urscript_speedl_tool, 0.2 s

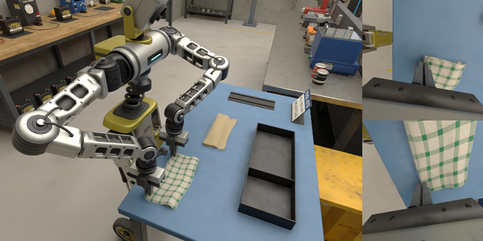R -88 699 511, 0 100 0, 92 0 -39, 3. L -5 699 706, 0 100 0, 92 0 -39, 3. Base. Camera 719, 2 60 80, 100 -4 0

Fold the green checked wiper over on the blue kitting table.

speedl(in_tool([0.001, -0.002, 0.001, 0.00, 0.00, 0.00]), a=5) # right
rq_move(200) # right
speedl(in_tool([0.000, -0.002, 0.001, 0.00, 0.00, 0.00]), a=5) # left
rq_move(200) # left
set_base([0.000, 0.000, 0.00])
